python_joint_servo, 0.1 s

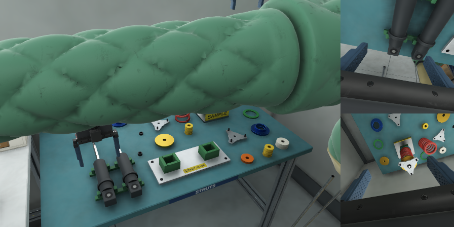R joints 85 25 -69 101 -91 109 -105, 742 7 565, 0 0 -100, 0 100 0, 110. L joints 70 84 -101 105 87 -74 27, 523 626 150, -26 -3 -97, 10 -99 0, 110. Torso joints 813. Camera -136 605 744, 79 -27 -55, -31 -95 2
right.servo_j([1.486, 0.444, -1.203, 1.771, -1.588, 1.907, -1.833])
right.gripper.move(0.110)
left.servo_j([1.222, 1.462, -1.755, 1.838, 1.510, -1.294, 0.478])
left.gripper.move(0.110)
torso.move(0.813)

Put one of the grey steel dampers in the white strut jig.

left.servo_j([1.206, 1.451, -1.760, 1.823, 1.507, -1.275, 0.475])
left.gripper.move(0.072)
